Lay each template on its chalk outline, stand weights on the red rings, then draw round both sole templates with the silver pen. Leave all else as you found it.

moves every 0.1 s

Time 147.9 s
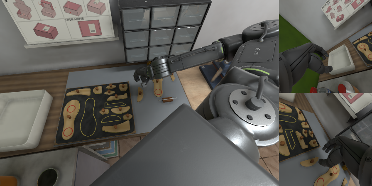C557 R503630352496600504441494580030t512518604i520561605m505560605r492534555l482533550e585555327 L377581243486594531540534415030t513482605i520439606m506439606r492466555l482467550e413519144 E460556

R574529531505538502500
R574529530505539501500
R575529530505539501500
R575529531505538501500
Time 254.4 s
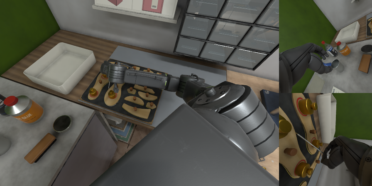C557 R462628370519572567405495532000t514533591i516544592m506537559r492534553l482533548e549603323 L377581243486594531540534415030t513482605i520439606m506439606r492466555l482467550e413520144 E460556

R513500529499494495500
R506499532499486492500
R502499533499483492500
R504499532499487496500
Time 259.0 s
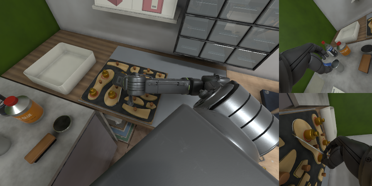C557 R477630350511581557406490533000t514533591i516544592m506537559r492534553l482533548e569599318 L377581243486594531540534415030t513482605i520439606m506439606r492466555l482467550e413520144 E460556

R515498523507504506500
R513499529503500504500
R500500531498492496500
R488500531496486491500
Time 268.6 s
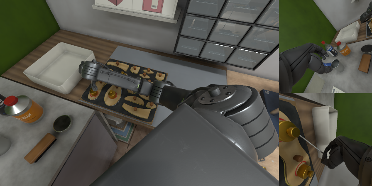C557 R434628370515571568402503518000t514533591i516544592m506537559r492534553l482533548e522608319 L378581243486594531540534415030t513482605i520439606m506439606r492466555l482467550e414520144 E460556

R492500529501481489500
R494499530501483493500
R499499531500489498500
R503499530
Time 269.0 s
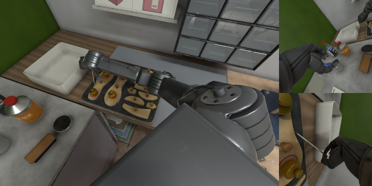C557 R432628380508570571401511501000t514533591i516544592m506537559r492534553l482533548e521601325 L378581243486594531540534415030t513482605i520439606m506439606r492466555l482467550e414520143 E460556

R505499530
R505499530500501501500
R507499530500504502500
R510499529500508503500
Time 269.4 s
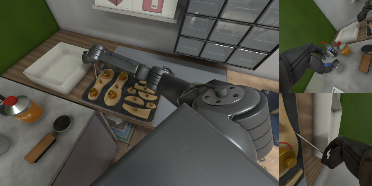C557 R433628390508570571400510502000t514533591i516544592m506537559r492534553l482533548e519597327 L378581243486594531540534415030t513482605i520439606m506439606r492466555l482467550e414520143 E460556

R516500526500512505500
R521500523500516506500
R526499519501519508500
R528499516501520509500
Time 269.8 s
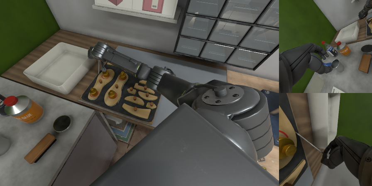C557 R440628398516571568402502521000t514533591i516544592m506537559r492534553l482533548e520597327 L378581243486594531540534415030t513482605i520439606m506439606r492466555l482467550e414520143 E460556

R525499514502516507500
R520499512501511504500
R513499508
hold
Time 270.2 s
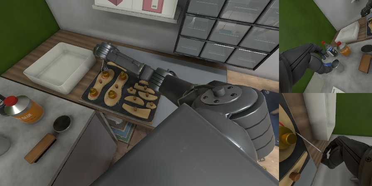C557 R446628402521572566406497533000t514533591i516544592m506537559r492534553l482533548e522599326 L378581243486594531540534415030t513482605i520439606m506439606r492466555l482467550e414520143 E460556

hold
R501500499501500500500
R501500499
hold
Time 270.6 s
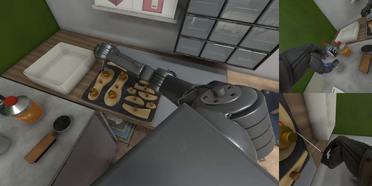C557 R446628402521571567406497533000t514533591i516544592m506537559r492534553l482533548e522600326 L378581243486594531540534415030t513482605i520439606m506439606r492466555l482467550e414520143 E460556

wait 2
R501495500
R501490500
R502482500
R502474498
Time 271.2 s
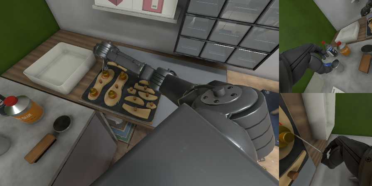C557 R446626402521571567406497533000t514533591i516544592m506537559r492534553l482533548e523599327 L378581243486594531540534415030t513482605i520439606m506439606r492466555l482467550e414520143 E460556

R502460492499500501500
R502450481497500501500
R503458458494500503500
R505474436490500505500
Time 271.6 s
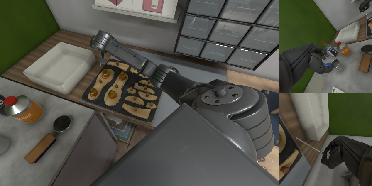C557 R447612396520573565406497533000t514533591i516544592m506537559r492534553l482533548e525597329 L378581243486594531540534415030t513482605i520439606m506439606r492466555l482467550e414520143 E460556

R506493419487500507500
R507504414485501508500
R507518416485501507500e517526477
R506530423487501506500e521518483
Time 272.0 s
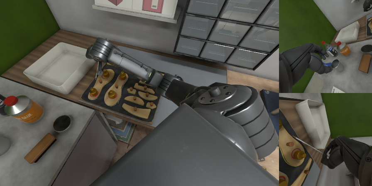C557 R448612369513583554406493534000t514533591i516544592m506537559r492534553l482533548e531605323 L378581243486594531540534415030t513482605i520439606m506439606r492466555l482467550e414520144 E460556

R504541444491500504500e521514486
R503544466e517512488
R502534485497500501500e509509490
hold
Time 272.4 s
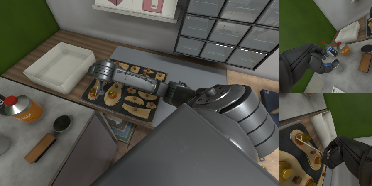C557 R448625354510588547406493534000t514533591i516544592m506537559r492534553l482533548e537610318 L378581243486594531540534415030t513482605i520439606m506439606r492466555l482467550e414520144 E460556

R501506498499500500500
R501501499
hold
hold
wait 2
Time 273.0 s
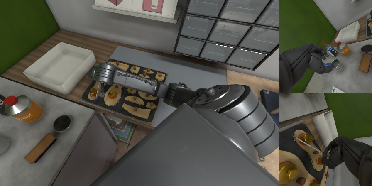C557 R449627354510588546406493534000t514533591i516544592m506537559r492534553l482533548e537610318 L378581243486594531540534415030t513482605i520439606m506439606r492466555l482467550e414520144 E460556

R502499500
hold
R502499500
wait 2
R503504502
R504509504
R504511505503501499500
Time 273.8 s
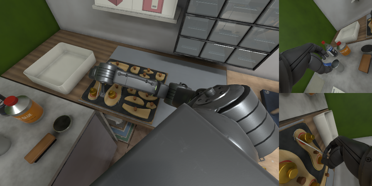C557 R449628354510588546406493534000t514533591i516544592m506537559r492534553l482533548e538610318 L378581243486594531540534415030t513482605i520439606m506439606r492466555l482467550e414520144 E460556

R503509504507502499500
R501505502511502498500
R500502502514502499500
R506500509512503502500
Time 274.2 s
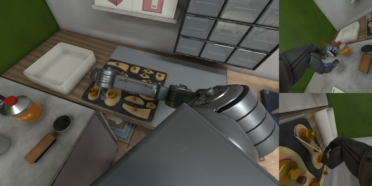C557 R449630356513583555407491535000t514533591i516544592m506537559r492534553l482533548e538611316 L378581243486594531540534415030t513482605i520439606m506439606r492466555l482467550e414520144 E460556

R512499517509504505500
R513499527504502504500
R510499532
R507499534500500501500
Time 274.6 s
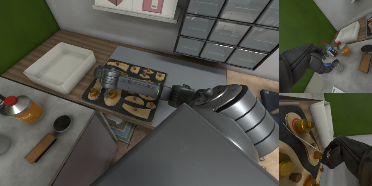C557 R452630364512579561408485537000t514533591i516544592m506537559r492534553l482533548e542611317 L377581243486594531540534415030t513482605i520439606m506439606r492466555l482467550e413520144 E460556

R508499534501501501500
R509499533
R511499532500500499500
R514499530
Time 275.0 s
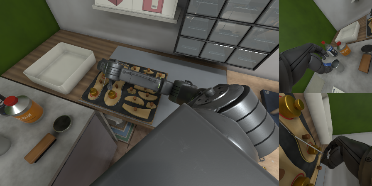C557 R455630375512579561409484538000t514533591i516544592m506537559r492534553l482533548e543608320 L378581243486594531540534415030t513482605i520439606m506439606r492466555l482467550e414520144 E460556

R518499529
R522499527
R525499526
R526499525501502501500
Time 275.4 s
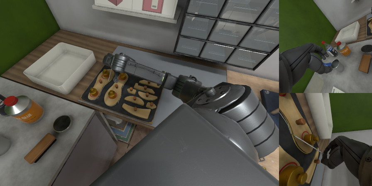C557 R461630384512579560408486537000t514533591i516544592m506537559r492534553l482533548e547604323 L378581243486594531540534415030t513482605i520439606m506439606r492466555l482467550e414520143 E460556

R525498527501502502500
R519497531501501502500
R510497533500498501500
R498497534499492498500
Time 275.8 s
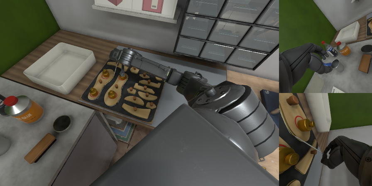C557 R468629395511579561409484538000t514533591i516544592m506537559r492534553l482533548e550601325 L377581243486594531540534415030t513482605i520439606m506439606r492466555l482467550e413520144 E460556

R488497533498486494500
R480497529497481491500
R475497524497478488500
R471498517498476486500
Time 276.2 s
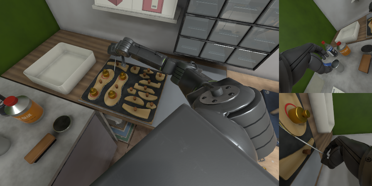C557 R462629405507580560402494521000t514533591i516544592m506537559r492534553l482533548e542593332 L377581243486594531540534415030t513482605i520439606m506439606r492466555l482467550e413520143 E460556

R468499511499474485500
R466500505501473484500
R465500499503473483500
R466501494505473484500
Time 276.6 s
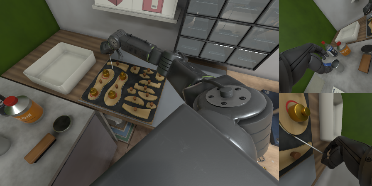C557 R451630408504579562401512491000t514533591i516544592m506537559r492534553l482533548e527585336 L378581243486594531540534415030t513482605i520439606m506439606r492466555l482467550e414520143 E460556

R467501489507473485500
R469502485509473486500
R472502482511474487500
R474501479512474488500
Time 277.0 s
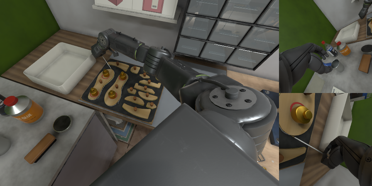C557 R439630404496572569412531463000t514533591i516544592m506537559r492534553l482533548e515581335 L378581243486594531540534415030t513482605i520439606m506439606r492466555l482467550e414520143 E460556

R477501476513474490500
R479501473515474492500
R483501471515474495500
R486501470516475497500
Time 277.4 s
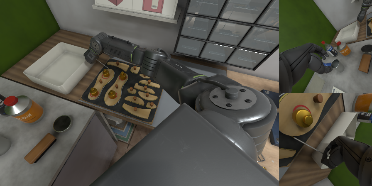C557 R431630396481561577431547446000t514533591i516544592m506537559r492534553l482533548e514583335 L378581243486594531540534415030t513482605i520439606m506439606r492466555l482467550e414520143 E460556

R489501468515475499500
R490500468514475501500
R493500468513476502500e519507501
R495500468512476504500e521506501
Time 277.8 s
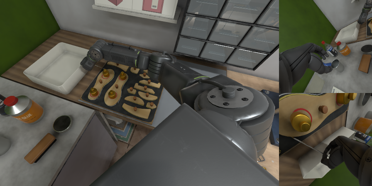C557 R426630386459548578448558437000t514533591i516544592m506537559r492534553l482533548e520586335 L378581243486594531540534415030t513482605i520439606m506439606r492466555l482467550e414520143 E460556

R498500467512477505500
R501500466512477507500
R502501466511478507500
R499500470507484505500
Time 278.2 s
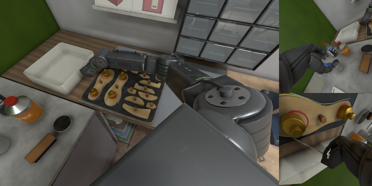C557 R425630374436534569461564434000t514533591i516544592m506537559r492534553l482533548e529589335 L378581243486594531540534415030t513482605i520439606m506439606r492466555l482467550e414520143 E460556

R496500477
R495500486500497501500
R497500493
hold
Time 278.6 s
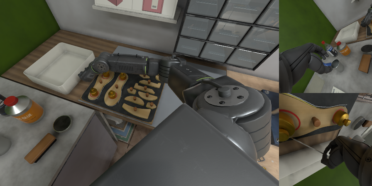C557 R423630368431531565465565432000t514533591i516544592m506537559r492534553l482533548e530590334 L378581243486594531540534415030t513482605i520439606m506439606r492466555l482467550e414520143 E460556

hold
hold
R502495500
R501490500
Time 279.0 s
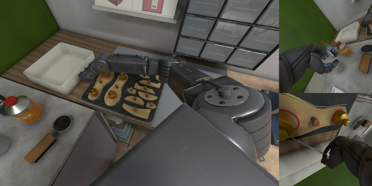C557 R423630368431531565465565432000t514533591i516544592m506537559r492534553l482533548e530590334 L378581243486594531540534415030t513482605i520439606m506439606r492466555l482467550e414520143 E460556

R501482500
R502476498500499500500
R510471491499498499500
R520469481498496499500
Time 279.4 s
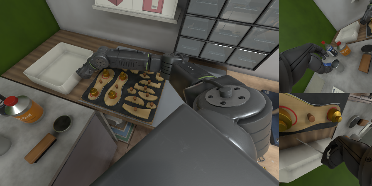C557 R424622366430531564467565432000t514533591i516544592m506537559r492534553l482533548e532587336 L378582243486594531540534415030t513482605i520439606m506439606r492466555l482467550e414520143 E460556

R534477467497492497500
R545487456496488496500
R553495448496485494500
R555498446495483493500
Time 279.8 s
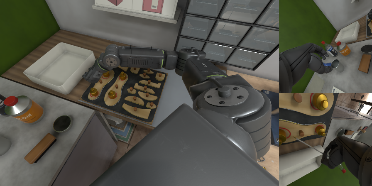C557 R438617352424537553479563426000t514533591i516544592m506537559r492534553l482533548e546584337 L378581243486594531540534415030t513482605i520439606m506439606r492466555l482467550e414520143 E460556

R556500445495482493500
R555501445495482493500
R555503445496483493500
R552506448496485493500
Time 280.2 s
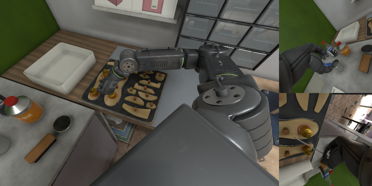C557 R456618333418545536499561421000t514533591i516544592m506537559r492534553l482533548e562579335 L377581243486594531540534415030t513482605i520439606m506439606r492466555l482467550e413520143 E460556

R540514460497489495500
R525523474498493496500
R512521487499496498500
hold
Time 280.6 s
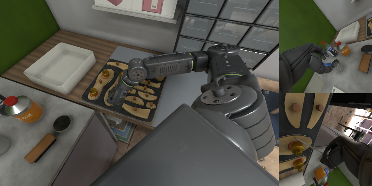C557 R464624325418549528508559420000t514533591i516544592m506537559r492534553l482533548e569577332 L377581243486594531540534415030t513482605i520439606m506439606r492466555l482467550e413520144 E460556

hold
hold
hold
hold
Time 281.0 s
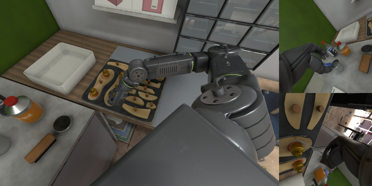C557 R464625324418550528508559420000t514533591i516544592m506537559r492534553l482533548e570577332 L377581243486594531540534415030t513482605i520439606m506439606r492466555l482467550e413520144 E460556

hold
R500503498
R499507496
R499509495498500502500
R499509496497499503500
